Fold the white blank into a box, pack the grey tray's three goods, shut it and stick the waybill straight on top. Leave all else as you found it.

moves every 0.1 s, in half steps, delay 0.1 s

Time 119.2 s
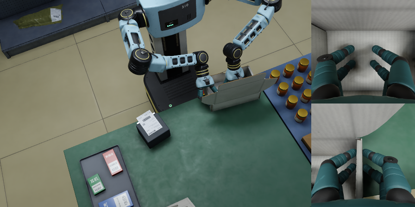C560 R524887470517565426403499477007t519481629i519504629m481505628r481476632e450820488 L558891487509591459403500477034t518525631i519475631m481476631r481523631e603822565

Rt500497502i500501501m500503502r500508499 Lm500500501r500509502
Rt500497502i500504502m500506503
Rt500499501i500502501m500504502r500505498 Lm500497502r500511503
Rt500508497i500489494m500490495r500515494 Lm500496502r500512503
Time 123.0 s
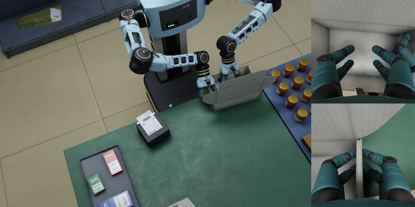C560 R525888470517565426403500477004t519484628i519504629m481504629r481484630e450818488 L551877488512593464405500467034t518525631i519475631m481471632r481531632e599815560

R449500460498480501500 L482422540516494505500
R454500465498482501500 L494430543516498505500
R470500479 L502454530
R487500491500494500500
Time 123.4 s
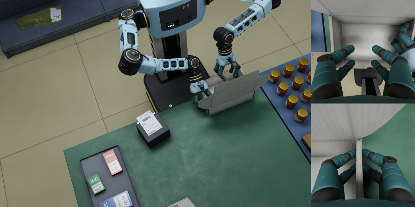C560 R517887463525565428406500467004t519484629i519503629m481504629r481484630e439816487 L547863494510596474407500463034t518525631i519475631m481474631r481526631e597810560

L503494505
hold
hold
hold
hold
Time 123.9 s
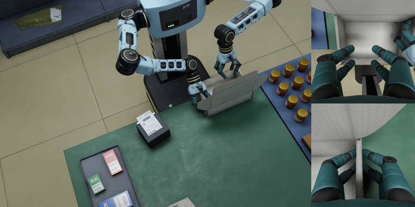C560 R516887462526565429406500465004t519484629i519504629m481504629r481484630e436816487 L547861495510596475407500463034t518525631i519475631m481474631r481526631e598809561

hold
R497500504 L498502501
hold
R497500504
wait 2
B501499500
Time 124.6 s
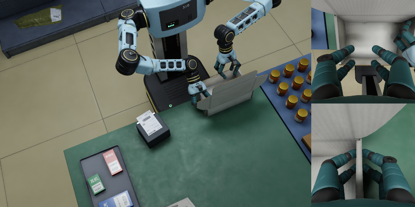C560 R516887463526565429406500465004t519484628i519504629m481504629r481484630e436816487 L547862495510596475407500463034t518525631i519475631m481474631r481526631e597809561

B507497500
B516493501
B525488502
B533483502
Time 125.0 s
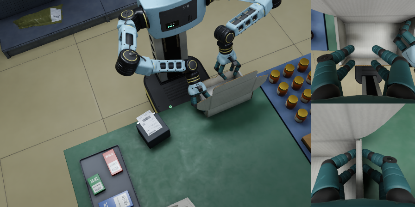C560 R516887460526565429406500465004t519483629i519503629m481504629r481484630e436816483 L547861492510596475407500463034t518525631i519475631m481474631r481526631e597809557

B540479502
B546477502
B550475502
B552474502
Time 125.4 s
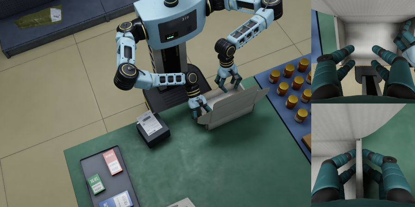C560 R515887441527565429407500464004t519483629i519503629m481504629r481484630e435816464 L546862473510596475407500462034t518525631i519475631m481474631r481526631e596809539

B554473503
B554473503
B551474502
B547477502
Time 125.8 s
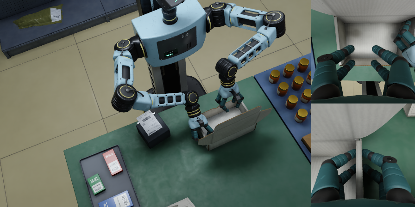C560 R515888415528565430407500463004t519483629i519503629m481504629r481484630e434816438 L545862447510596476408500462034t518525631i519475631m481474631r481526631e594809514

B543479502
B537482502
B529486501
B520490501
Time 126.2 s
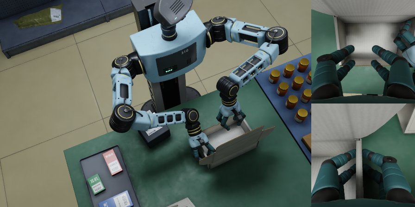C560 R514888394528565430407500463004t519483629i519503629m481504629r481484630e433816416 L545862426510596476408500461034t518525631i519475631m481474631r481526631e593809494

B510494500
hold
hold
hold
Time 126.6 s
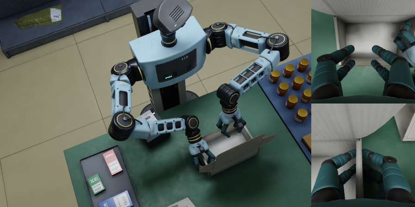C560 R514887387528565430407500463004t519483629i519503629m481504629r481484630e433816410 L544862420510596476408500461034t518525631i519475631m481474631r481526631e593809487

hold
hold
hold
hold
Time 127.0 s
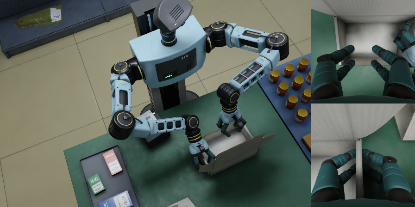C560 R514888388528565430407500463004t519483629i519503629m481504629r481484630e433816410 L544862421510596476408500461034t518525631i519475631m481474631r481526631e593809487

R498496501t500509497i500484491m500485492r500518492 L532488533503466505500m500501500r500499500
Rt500503499i500494497m500494497r500507497 L567478563503430510500t500497499i500505499m500506498r500493498
R499494503t500499500i500501500m500501500r500499500 L593470586504404513500t500500501i500499501m500501500r500499500
R499484507503500501500t500497500i500503500m500503500r500497500 L602468595505394515500t500497500i500504500m500505499r500494499
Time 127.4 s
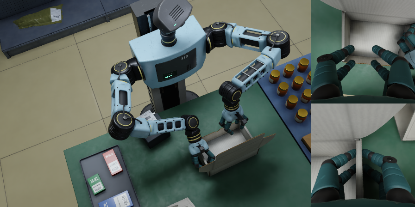C560 R514887388528565430407500463004t519483629i519504629m481504629r481484630e433816410 L549860425512597478415498447033t518525631i519475631m481475631r481525631e596809492

R490446520522496509500t500495500i500505500m500505500r500496500 L604466598506392517500t500500501i500499501m500498501r500502501
R476402534542494517500t500482502i500527501m500526501r500483501 L604466598507392519500r500502500
R459376540551500517500t500470502i500538502m500538502r500472501 L605466600507392519500t500501500e527514614
R443378534549510514500t500467502i500542501m500541501r500468501 L607464601510392520500m500499500
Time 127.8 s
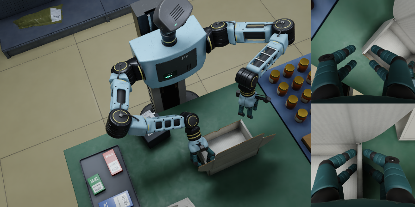C560 R512880390525573437408499462018t519476629i519511630m481511630r481478630e429811411 L566855441512599488462493408031t518524631i519477631m481477631r481523631e603811509

R411418504539530503500t500480500r500477500 L610464602511392522500
R378464469531552496500t500493499m500516499 L606466597511398522500
R356496443524566490500e398516523 L573478571509428513500
R345510433522574489500t500501500e398524528 L537486540505460506500
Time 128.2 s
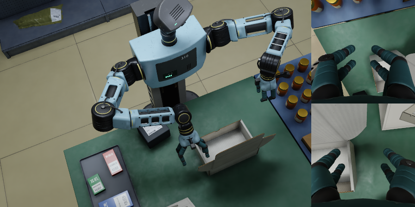C560 R499865392516587454403504475087t519446631i519550631m481550631r481449631e415805414 L584849458503600497523497403032t518524631i519476631m481476631r481525631e606815529

R342514428522576489500e400528533
R340514427524576490500e410534535
R340514429526576489500e422534536
R340514429526574489500e436532533
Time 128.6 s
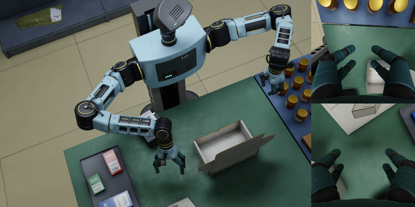C560 R473867380503592462402511518089t519447631i519552631m481553631r481447631e398809420 L589848463500600499540499408032t518524631i519476631m481476631r481525631e606817534

R340514429526574489500e445524534
R340514427526574489500
R340514427528574489500
R340514427528572489500
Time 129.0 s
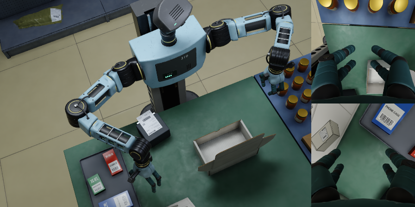C560 R447870368497597477420511558089t519447631i519553631m481553631r481447631e387814425 L589848463500600500540500408032t518524631i519476631m481476631r481525631e606817533

R340514427528572489500
R347514433526568489500
R390510454518548491500
R439504476509526496500
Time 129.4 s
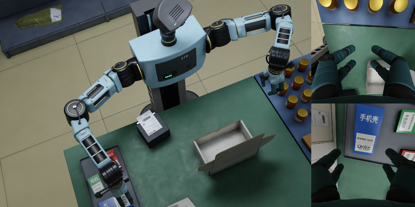C560 R421872355499600496451503587089t519447631i519553631m481553631r481447631e386817426 L589848462500600500540500408032t518524631i519476631m481476631r481525631e606817533

hold
hold
hold
hold
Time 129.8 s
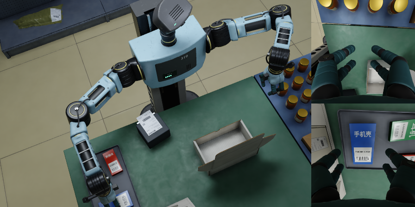C560 R414873352501600500461500592089t519447631i519553631m481553631r481447631e387817424 L589848462500600500540500408032t518524631i519476631m481476631r481525631e606817533

R500540500t500499500i500501500m500501500
R500576500
R500592500
R500584500
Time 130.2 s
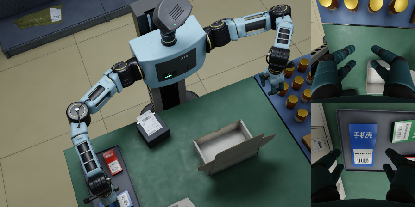C560 R414878352500600500461500592090t519447631i519553631m481553631r481447631e387819424 L589848463500600500540500408032t518524631i519476631m481476631r481525631e606817533

R498566501e509512491
R499552503
R499530503
hold
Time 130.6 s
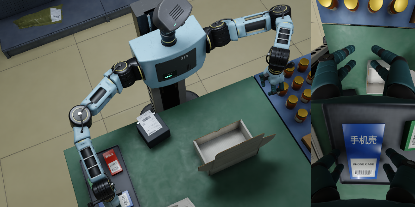C560 R414891352500600500461500592090t519447631i519553631m481553631r481447631e389822423 L589848462500600500540500408032t518524631i519476631m481476631r481525631e606817533

hold
hold
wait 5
Rt500512500i500488500m500488500r500511500
hold
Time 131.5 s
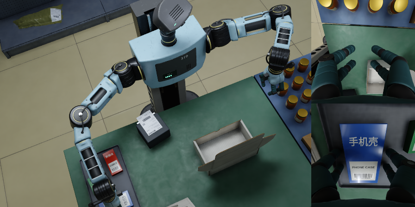C560 R414893352500600500461500592090t519447631i519553631m481553631r481447631e389822423 L589848462500600500540500408032t518524631i519476631m481476631r481525631e606817533

Rt500512500i500488500m500488500r500511500
Rt500501500i500498500m500498500r500502500
Rt500503500i500494500m500494500r500505500
Rt500507500i500488500m500489500r500511500
R501478502t500509500i500486500m500486500r500513500
R501444502
